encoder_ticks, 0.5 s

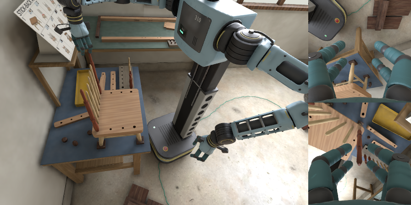R joints 88 36 -80 75 -94 98 -66, 564 -209 1149, 0 0 -100, 24 -97 0, 26, tips 19 -21 131, 19 21 131, -19 22 131, -19 -21 131. L joints 86 111 -146 124 -128 32 73, 198 381 864, 14 -15 -98, 71 71 0, 50, tips 19 33 131, 19 -33 131, -19 -33 131, -19 33 131. Torso joints 844. Base. Camera 580 531 1595, -33 -54 -77, -90 43 9
3050,2461,1137,2904,979,3161,1301,26,19,-21,131,19,21,131,-19,22,131,-19,-21,131,3030,3306,385,3461,597,2410,2877,50,19,33,131,19,-33,131,-19,-33,131,-19,33,131,844,0,0,2048

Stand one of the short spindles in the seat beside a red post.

3070,2706,1184,3159,1002,3196,1579,27,19,-22,131,19,22,131,-19,21,132,-19,-22,131,3029,3306,385,3461,598,2409,2876,49,19,33,131,19,-33,131,-19,-33,131,-19,33,131,844,0,0,2048
